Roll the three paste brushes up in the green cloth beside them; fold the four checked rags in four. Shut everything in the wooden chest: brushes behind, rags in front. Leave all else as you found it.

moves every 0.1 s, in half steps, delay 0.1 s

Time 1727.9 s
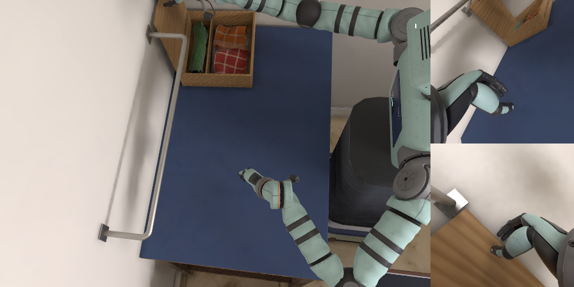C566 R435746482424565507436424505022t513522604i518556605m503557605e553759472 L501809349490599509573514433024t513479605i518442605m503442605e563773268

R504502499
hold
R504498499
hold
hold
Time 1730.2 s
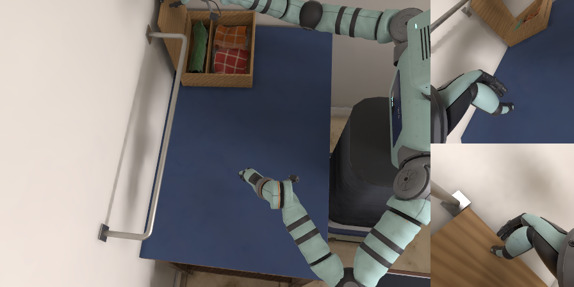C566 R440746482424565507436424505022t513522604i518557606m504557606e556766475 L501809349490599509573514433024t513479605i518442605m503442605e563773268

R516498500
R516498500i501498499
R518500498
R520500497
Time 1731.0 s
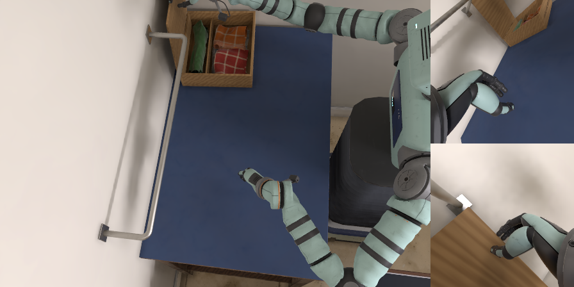C566 R447747481424564507436423505022t513522604i518556605m504558606e560772478 L501809349490599509573514433024t513479605i518442605m503442605e563773268

R516502500
R512502500m500496499
hold
hold
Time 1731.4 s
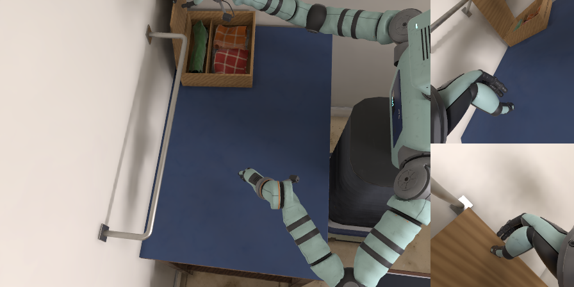C566 R450747481424564507436423505022t513522604i518556605m503558605e561774479 L501809349490599509573514433024t513479605i518442605m503442605e563773268

Rm500496499
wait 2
Rt500496500i500504500m500500499
R502500500i500505500m500501499
Ri500505500
Rm500501500
R502496502i500500501
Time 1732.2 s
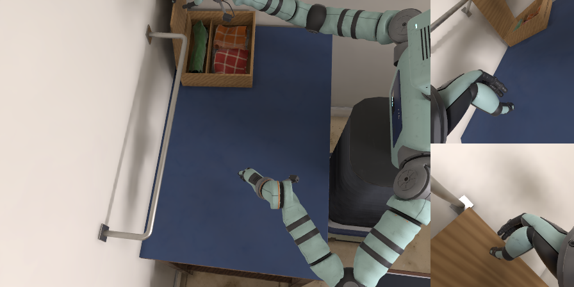C566 R449747481424565507436424505029t512518604i518561605m503559604e561774479 L501809349490599509573514433024t513479605i518442605m503442605e563773268

R502494500i500499500
R502494500m500501500
R502494500
R502492500
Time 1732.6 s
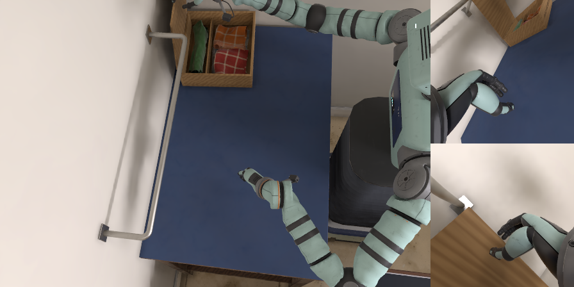C566 R449747481424565507436424505029t512518604i518560605m503560605e561774479 L501809349490599509573514433024t513479605i518442605m503442605e563773268

hold
R506494499
R508496499
R510498499
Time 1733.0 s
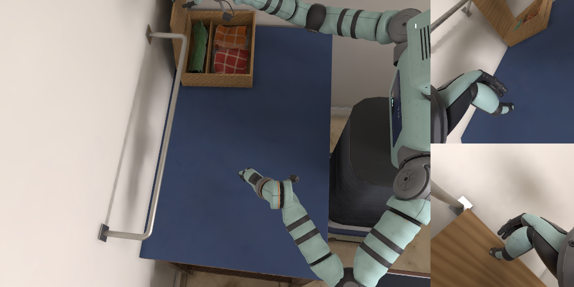C566 R450746481424565507436424505029t512518604i518560605m503560605e561774479 L501809349490599509573514433024t513479605i518442605m503442605e563773268

R514500500
R516502500
R516502498
R516500498
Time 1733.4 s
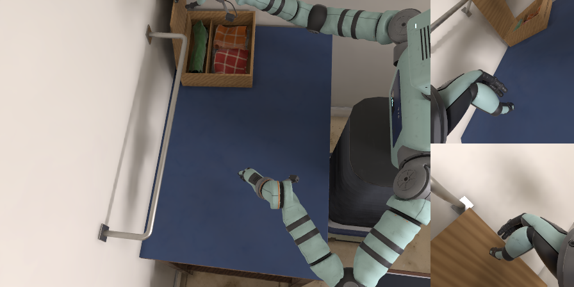C566 R452747481424565507436424505029t512518604i518560605m503560605e563776480 L501809349490599509573514433024t513479605i518442605m503442605e563773268

R520502499
R522504499
R522504497
R518504498
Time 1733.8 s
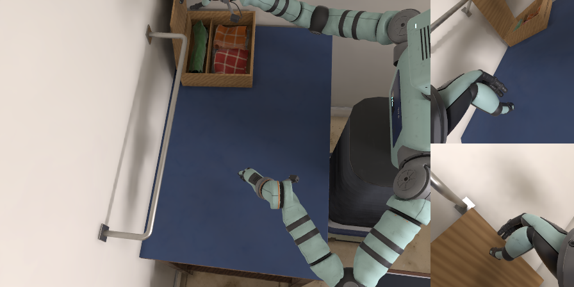C566 R456748480424565507436424505029t512518604i518560605m503560605e565780481 L501809349490599509573514433024t513479605i518442605m503442605e563773268

R514500498
hold
R504498499
hold
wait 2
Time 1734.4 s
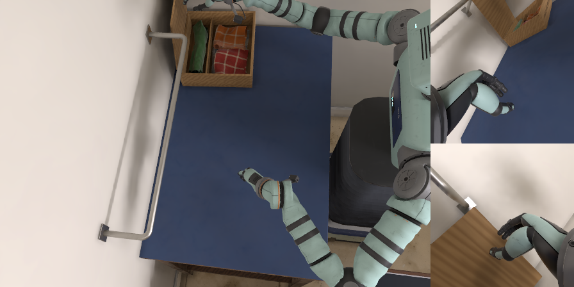C566 R458749480424565507436424505029t512518604i518560605m503560605e566781482 L501809349490599509573514433024t513479605i518442605m503442605e563773268

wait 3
R502496500
hold
hold
R500494500t500497500i500503500m500503500
R496490501499500496500t500495500i500505500m500505500
R492488501499500494500
R490486499499500492500i500503500
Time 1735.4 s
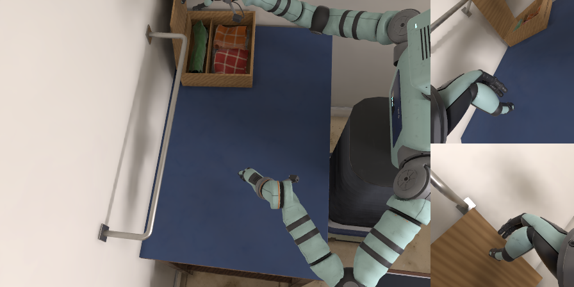C566 R456748480426567507434425505037t512515604i518564605m503565605e565778481 L501809349490599509573514433024t513479605i518442605m503442605e563773268

R490484499499500490500
R488484500499500492500
R482490502499500492500
R478494503499500492500
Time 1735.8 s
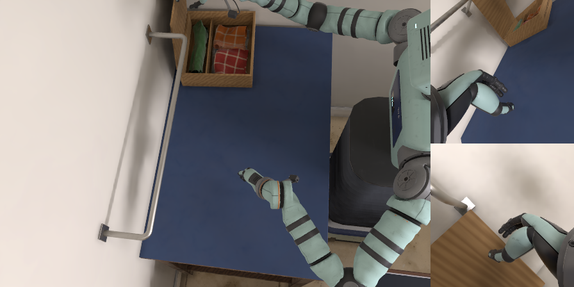C566 R453746480430572506429430506039t512513604i518566605m503565605e561772480 L501809349490599509573514433024t513479605i518442605m503442605e563773268

R474494503499500492500
R474496503499500492500
R476498503501502494500
R480500503501502496500
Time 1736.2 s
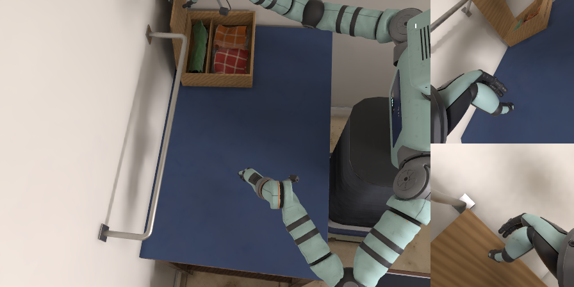C566 R447746481435576506425435507039t512513604i518566605m503565605e556765477 L501809349490599509573514433024t513479605i518442605m503442605e563773268

R490506501500500498500
R498512502500500498500
R502514502
R504516501
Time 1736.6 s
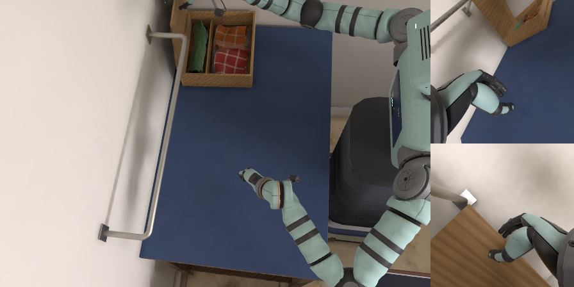C566 R445749481436577506423436507039t512513604i518566605m503565605e556764476 L501809349490599509573514433024t513479605i518442605m503442605e563773268

R504512499
R502508500
hold
R504498499
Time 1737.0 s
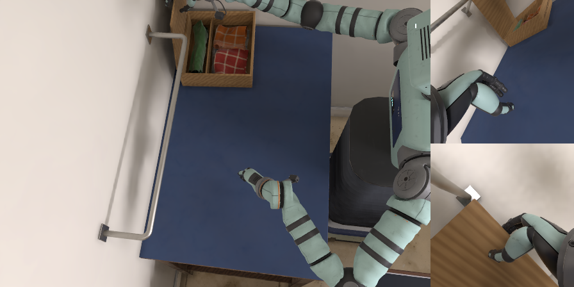C566 R445752481436577506424436507039t512513604i518566605m503565605e556766476 L501809349490599509573514433024t513479605i518442605m503442605e563773268

hold
hold
R506496499t500503500i500497500m500498500
R508496499t500506500i500495500m500496500
R510496501
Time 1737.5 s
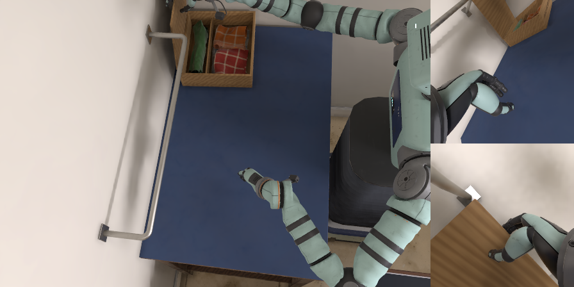C566 R445751481436577506424436507035t512516604i518563605m503564605e556767476 L501809349490599509573514433024t513479605i518442605m503442605e563773268

R512498500i500496500m500496500
R516498498t501502500i500499500m500500501
R516496500t501506499i500496499m500499500
R516496500t501500500i500499500m500501500
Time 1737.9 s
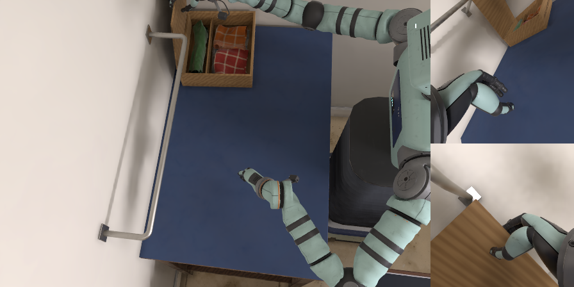C566 R448751481436577506424436507027t513520604i518560605m503561605e558769478 L501809349490599509573514433024t513479605i518442605m503442605e563773268

R518498498t500503500i500497500m500498500
R522500497t500506499i500495500m500497500
R524500499t500498500i500501500m500498500
R526502498i500502500
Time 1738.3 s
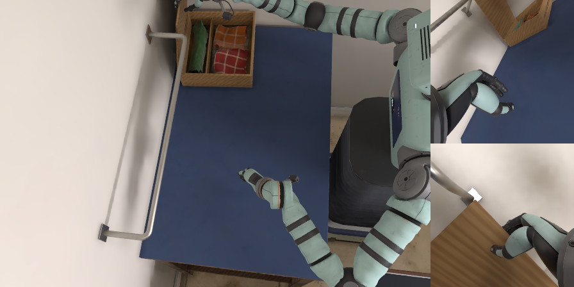C566 R452752481436577506424436507020t513524604i518556605m503559605e560772479 L501809349490599509573514433024t513479605i518442605m503442605e563773268

R528502496
R528504498
R528504498
R528504498
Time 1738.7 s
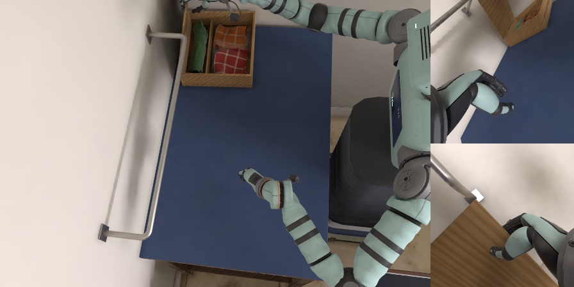C566 R458754480436577506424436507026t513520604i518559605m503559605e564777481 L501809349490599509573514433024t513479605i518442605m503442605e563773268

R528506498
R530508498
R532508496500500502500
R532510498
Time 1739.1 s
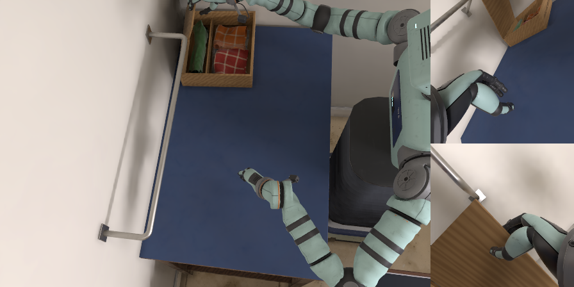C566 R464755480435576506424435507026t513520604i518559605m503559605e568782483 L501809349490599509573514433024t513479605i518442605m503442605e563773268

R532510498
R532510498498500502500
R532510498
R530512496500498502500
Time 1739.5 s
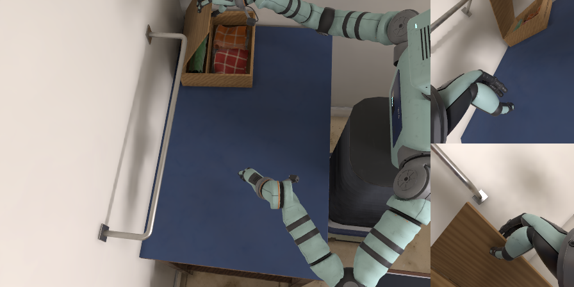C566 R470758479434575506425434507027t513519604i518559605m503559605e573787485 L501809349490599509573514433024t513479605i518442605m503442605e563773268

R530514496501498504500
R530516498501500504500
R528516498
R528516498500500502500t499501500
